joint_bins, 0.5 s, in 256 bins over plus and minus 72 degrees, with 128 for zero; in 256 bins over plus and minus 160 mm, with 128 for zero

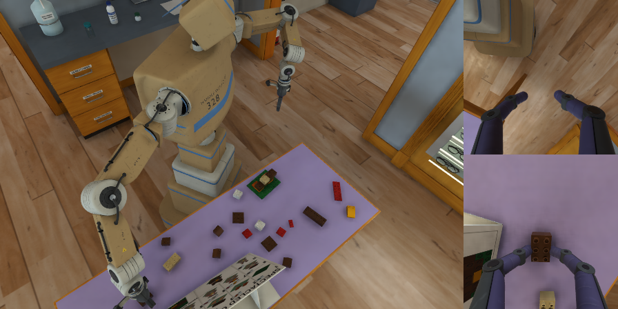R joints 80 94 -130 68 -41 17 -90, 123 -702 742, 0 0 -100, -95 30 0, 25, tips 0 -21 145, 0 21 146. L joints 86 59 -107 124 -73 -15 71, 280 342 807, 0 0 -100, -13 99 0, 43, tips 0 31 146, 0 -29 147. Torso joints 485. Base. Camera 464 -783 1861, -22 56 -80, 92 39 2

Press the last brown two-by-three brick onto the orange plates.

131 133 136 131 117 124 123 20 128 129 129 128 127 128 128 128 128 128 128 128 128 89 128 128 128 128 128 128 128 128 128 128
